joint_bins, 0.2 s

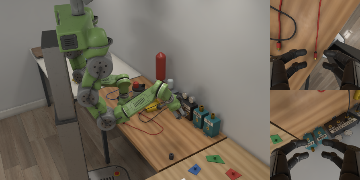R joints 8 -26 38 110 49 -105 -47, 501 -185 192, 59 20 -78, 13 94 33, 34, tips 19 -25 131, 18 25 131, -18 24 131, -18 -25 130. L joints -45 -53 54 99 136 125 -137, 230 47 63, 0 0 -100, -74 -67 0, 39, tips 18 28 130, 18 -28 131, -18 -28 131, -18 28 130. Torso joints 738. Base. Camera -49 -1303 1061, 22 83 -51, 96 -28 -5

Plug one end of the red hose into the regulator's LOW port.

150 126 133 126 131 118 134 68 128 128 128 128 128 128 128 128 128 128 128 128 126 132 118 125 136 114 133 79 128 128 128 128 128 128 128 128 128 128 128 128 128 128 128 128
